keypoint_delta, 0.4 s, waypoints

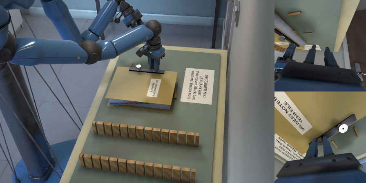R 18 1117 1372, 0 100 0, -79 -1 61, 22. L -28 1067 1592, 55 77 -34, 53 0 85, 31. Base. Camera 1214, -4 68 73, 100 6 0

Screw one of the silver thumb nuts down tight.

R501500500468501506533501495 L501500500 B500500500
